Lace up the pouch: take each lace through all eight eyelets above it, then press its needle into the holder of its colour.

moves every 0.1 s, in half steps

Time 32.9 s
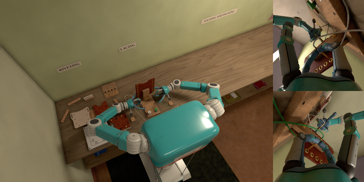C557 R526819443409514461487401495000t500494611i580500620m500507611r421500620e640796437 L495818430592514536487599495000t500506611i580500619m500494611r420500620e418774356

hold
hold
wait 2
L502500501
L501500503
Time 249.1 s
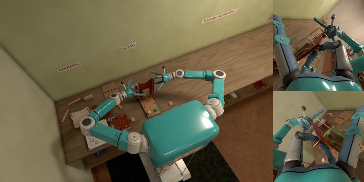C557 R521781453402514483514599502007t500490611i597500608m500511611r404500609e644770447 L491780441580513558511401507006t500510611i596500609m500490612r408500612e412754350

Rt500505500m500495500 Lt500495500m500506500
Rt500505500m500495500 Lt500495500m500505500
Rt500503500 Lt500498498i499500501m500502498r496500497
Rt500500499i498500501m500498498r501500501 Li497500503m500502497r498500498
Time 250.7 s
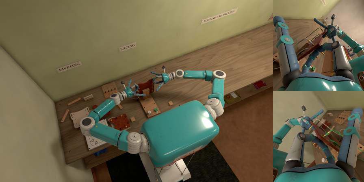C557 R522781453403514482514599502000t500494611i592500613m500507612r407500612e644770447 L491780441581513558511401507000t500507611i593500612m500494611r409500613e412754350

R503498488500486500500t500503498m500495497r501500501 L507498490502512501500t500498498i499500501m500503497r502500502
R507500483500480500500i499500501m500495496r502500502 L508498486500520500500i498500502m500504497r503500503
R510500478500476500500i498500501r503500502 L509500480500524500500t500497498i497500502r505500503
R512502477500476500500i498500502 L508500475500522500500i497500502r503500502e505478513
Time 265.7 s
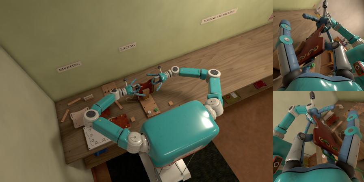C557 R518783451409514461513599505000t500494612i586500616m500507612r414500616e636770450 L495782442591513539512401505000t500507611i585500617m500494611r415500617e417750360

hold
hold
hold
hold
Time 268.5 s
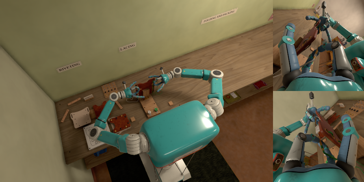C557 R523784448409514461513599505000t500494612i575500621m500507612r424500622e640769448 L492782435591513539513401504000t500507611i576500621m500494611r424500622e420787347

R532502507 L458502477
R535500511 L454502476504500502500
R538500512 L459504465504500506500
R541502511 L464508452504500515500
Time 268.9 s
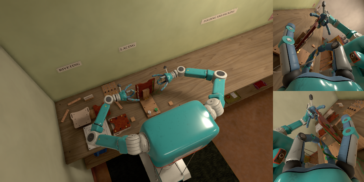C557 R531783451409514461513599505000t500494612i575500621m500507612r424500622e646769446 L482783429590516540516401502000t500507611i576500621m500494611r424500622e417786339

R543502506501500498500 L478514440503500529500
R546504500505500493500 L495520430503502543500
R545506487513498484500 L515530430505504559500i499500501m500512491
R543512471520498474500 L533536438506506572500t500491493m500513489
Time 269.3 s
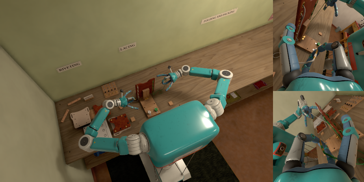C557 R540785450411524462521597512000t500494612i575500621m500507612r424500622e654764443 L482789414579547539552415499000t500507611i576500621m500494611r424500622e410773329

R541518461521496472500 L548538453508508577500t500489492m500516487
R541526457519496476500 L558540466508512577500t500488490m500518484
R539534460513498484500e528464481 L563544479506516577500t500487488m500520482
R537542466e528486480 L566546489504516576500t500486487m500522479
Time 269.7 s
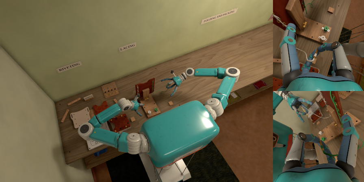C557 R549791441416542465535590524000t500494612i575500621m500507612r424500622e661753439 L495799408544582536590457488000t500506612i576500622m500493612r424500622e411760344

R532548472498500499500 L564548497503516569500t500485486m500522478
R530552476495500502500 L562552503499516563500
R524552480495502502500 L552554505497514551500
R519554482492502503500 L543558506495512541500
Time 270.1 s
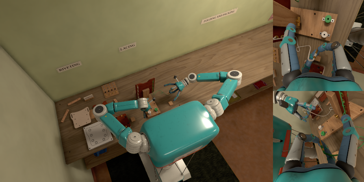C557 R555802436415540464535592520000t500494612i575500621m500507612r424500622e665757435 L507810409509594532597498478000t500506612i576500622m500493612r424500622e429761375

R515552485492502503500 L533556505495508531500
R514550487491502505500 L528554506495506522500
R510540491492502503500 L524544506495506515500
R505528493495502502500 L518532503498504510500
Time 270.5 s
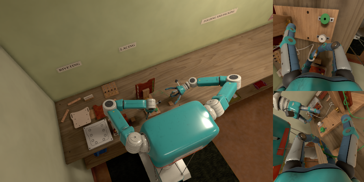C557 R558811434414535463532594514000t500494612i575500621m500507612r424500622e667765433 L512820410496596528596512473000t500506612i575500622m500493612r424500622e442764386

R502516496 L510518502498502504500
L503508499
R501500498500500500500 L499504497500500500500
R501500498
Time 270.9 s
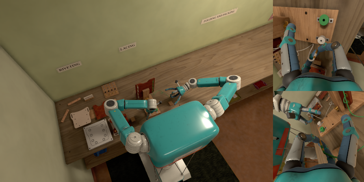C557 R558812434414534463532594513000t500494612i575500621m500507612r424500622e667767432 L513822411494596528595514472000t500506612i575500622m500493612r424500622e444765387

hold
hold
hold
hold
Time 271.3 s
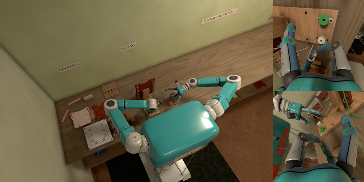C557 R558812434414534463532594513000t500494612i575500621m500507612r424500622e667767432 L513822411494596528595514472000t500506612i575500622m500493612r424500622e444765387

L502510501498500495500
L501520503496500489500
L499522502497500488500
L500522500496500489500
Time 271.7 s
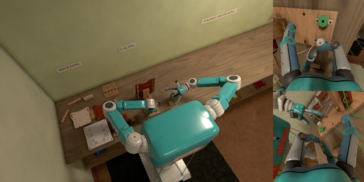C557 R558812434414534463532594513000t500494612i575500621m500507612r424500622e667767432 L513825411500597526596507472000t500506612i575500622m500493612r424500622e442768385

L500516500497500492500
L500512500498500495500
hold
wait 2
L503502499
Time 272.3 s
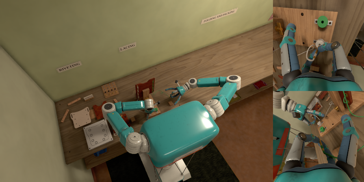C557 R558812434414534463532594513000t500494612i575500621m500507612r424500622e667767432 L513828411504597524596503472000t500506612i575500622m500493612r424500622e440770383

L501506498
L501508498
L501510498
L501512498
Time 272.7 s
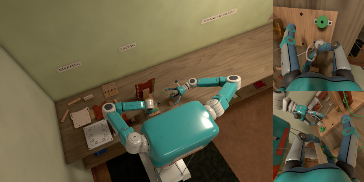C557 R558812434414534463532594513000t500494612i575500621m500507612r424500622e667767432 L513829411504597524596503472000t500506612i575500622m500493612r424500622e440771383

L501514498
L501514498
L501514498500502500500
L501512498
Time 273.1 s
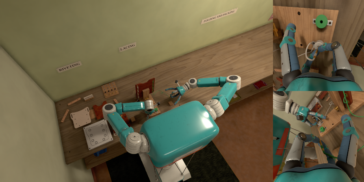C557 R558812434414534463532594513000t500494612i575500621m500507612r424500622e667767432 L513832411504597524596503472000t500506612i575500622m500493612r424500622e441772383

L501512498
L500512500
L503514499
hold
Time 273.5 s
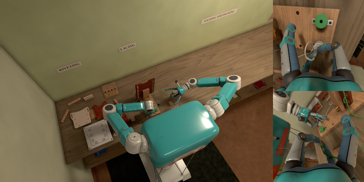C557 R558812434414534463532594513000t500494612i575500621m500507612r424500622e667767432 L513834411504597524596503471000t500506611i575500622m500493611r424500622e441773383

hold
L503508499
hold
L501502498500500500500
hold
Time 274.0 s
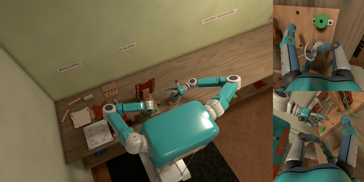C557 R558812434414534463532594513000t500494612i575500621m500507612r424500622e667767432 L513833411504597524596503471000t500506612i575500622m500493612r424500622e440773383

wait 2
Lt500486487m500521480
Lt500493495m500511492
Lt500501500m500500501
Lt500502500m500498500
Lt500503500m500497500
Lt500505500m500495500
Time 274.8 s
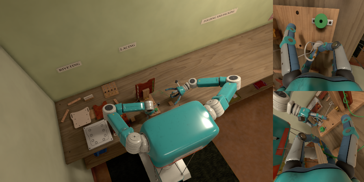C557 R558812434414534463532594513000t500494612i575500621m500507612r424500622e667767432 L513834411504597524596503471003t500508612i575500622m500492612r424500622e441774383

Lt500509500i508500496m500490500r493500496
Lt500512500i512500493m500487500r488500493
Li513500492r485500490
Li511500493r488500492
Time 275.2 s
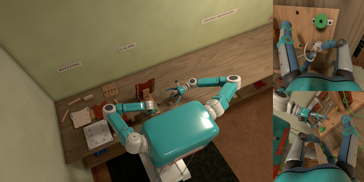C557 R558812434414534463532594513000t500494612i575500621m500507612r424500622e667767432 L513834411504597524596503471025t500520612i585500617m500481612r414500616e441774383

Li510500493r491500493
Li507500494r494500495
hold
L500494500t500509500i502500498m500492500
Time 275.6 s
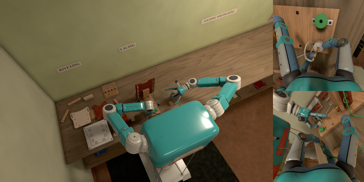C557 R558812434414534463532594513000t500494612i575500621m500507612r424500622e667767432 L513834411504597524596503471030t500522612i593500611m500478612r405500609e441774383

L503486499t500510501i503500497m500490501
L503472499
L501458498t500504500m500495500r499500500
L498452499498500499500
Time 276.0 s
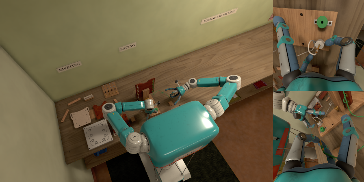C557 R558812434414534463532594513000t500494612i575500621m500507612r424500622e667767432 L513827411504597524596503471049t500531612i593500611m500469612r404500608e440770384

L500450500
L496450498497498497500
L490452493497496492500
L477452488497490486500
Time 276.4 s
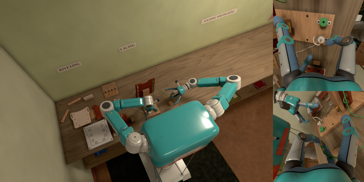C557 R558812434414534463532594513000t500494612i575500621m500507612r424500622e667767432 L512816411507597522596499473050t500532612i593500611m500468612r404500608e437763383

L465454485498486480500
R493498495506498496500 L454458480498482475500
R487494490514496488500 L447460477497478471500
R478492486527492479500 L443462475497476471500
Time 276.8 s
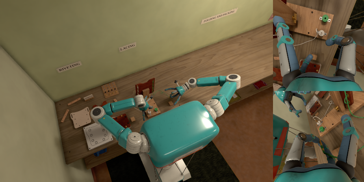C557 R557812433415537463534593516000t500494612i575500621m500507612r424500622e666764434 L504807408520595523597484484050t500532612i593500611m500468612r404500608e423761369

R469488480536488472500e464436539 L446466474495478472500
R466486479540486467500t500509492m500485488e448430545 L445468476494480473500
R462488477543484466500e424424550 L442468477492480473500
R460488476544482464500e413424550 L440468478490480472500
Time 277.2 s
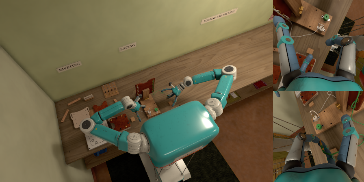C557 R550810429431567471550572547000t500494612i575500621m500507612r424500622e654749444 L490798402538589524592461503050t500532612i593500611m500468612r404500608e411758347

R455490474547480462500t500510491m500484486 L431468479490480472500
R449492471553478458500r501500500 L422466479489478471500
R444496469554476456500 L419468480488478473500
R439504465550476456500 L423472482491480474500
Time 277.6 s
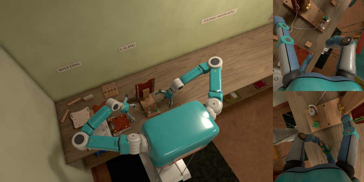C557 R539808423460591492555532577000t500494612i575500621m500507612r425500622e625737453 L474790397552582525580443520050t500532612i593500611m500468612r404500608e407751323

R448522469540480463500 L436480486494484480500
R463540475527486473500e376492490 L456490490495488487500
R475548483514490482500e412510488 L478496495496494494500
R481550488510492487500t500511491m500482485e435518489 L494500498
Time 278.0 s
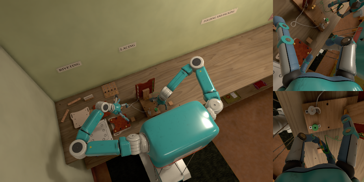C557 R531814418480598509550503587000t500494612i575500621m500507612r425500622e595735451 L464787395558577527571436529050t500532612i593500611m500468612r404500608e408746313

R487544490507494490500t500511490e454520491
R491534492m500482484e470516494
R494522493502498496500t500512490e484510497
Rt500512489m500481483e494504499
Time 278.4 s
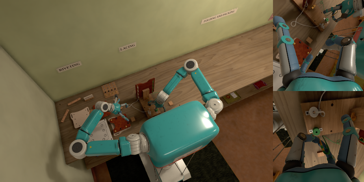C557 R528822417485598512547496588000t500494612i575500621m500507612r425500622e587739450 L464787395558577527571436529050t500532612i593500611m500468612r404500608e408746313

R501504498500500500500
Rt500513489m500480482
Rt500513488m500480481
R501508498m500479481
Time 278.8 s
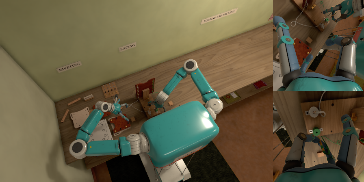C557 R528823416486598512546496589000t500494612i575500621m500507612r425500622e587739450 L464787395558577527571436529050t500532612i593500611m500468612r404500608e408746313

R499518497m500479480
R501524498503500499500t500514487
R501524498m500478479
R501520498
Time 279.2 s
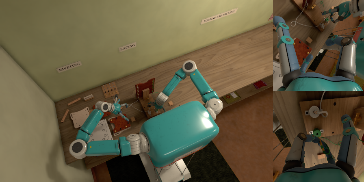C557 R528827416486598513546494589000t500494612i575500621m500507612r425500622e586742450 L464787395558577526571436530050t500532612i593500611m500468612r404500608e408746313

R501514498m500477478
R501508498t500515486m500477477
hold
hold
Rt500515485m500476476
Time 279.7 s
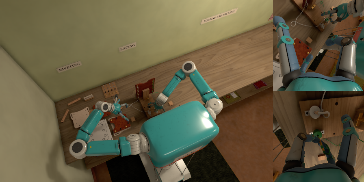C557 R528829416486598513546494589000t500494612i575500621m500507612r425500622e585743450 L464787395558577527571436529050t500532612i593500611m500468612r404500608e408746313

R500504500
R500506500502500501500
R501508498
R503512499
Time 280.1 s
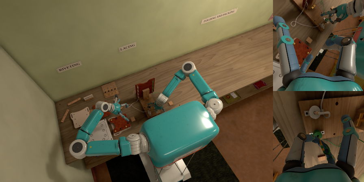C557 R528830416486598514546494588000t500494612i575500621m500507612r425500622e585744450 L464787395558577526571436529050t500532612i593500611m500468612r404500608e408746313

R503514499
R501512498
R499512497
R501512498
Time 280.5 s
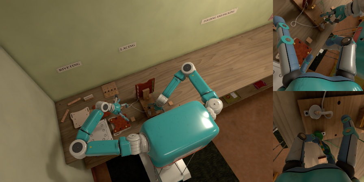C557 R528833416486598514546494588000t500494612i575500621m500507612r425500622e585746450 L464787395558577527571436529050t500532612i593500611m500468612r404500608e408746313

R501512498
R501514498
R501514498
R500512500
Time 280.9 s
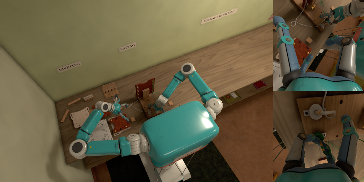C557 R529835416486598514546494588000t500495612i575500621m500507612r425500622e584748450 L464787395558577527571436529050t500532612i593500611m500468612r404500608e408746313

hold
hold
hold
R500502500
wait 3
R501502498
hold
hold
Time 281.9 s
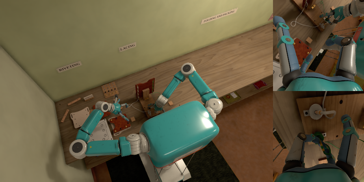C557 R529835416486598514546494588000t500495612i575500621m500507612r425500622e585748450 L464787395558577527571436529050t500532612i593500611m500468612r404500608e408746313

hold
Rt500515486i501500500m500477477r499500500
Rt500507491i506500498m500485485r494500498
Rt500494498i512500493m500502495r485500492
Rt500485500i515500491m500513499r484500490
Rt500484502m500516500r487500491
Rt500488501i509500494m500515502r490500493
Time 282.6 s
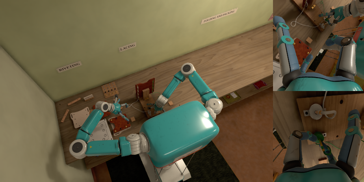C557 R529835416486598514546494588013t500486611i588500615m500512609r411500614e585748450 L464787395558577526571436530050t500532612i593500611m500468612r404500608e408746313

Rt500496500i507500495m500507501
hold
R500500500t500497500m500503500
R500492500t500490501m500509501
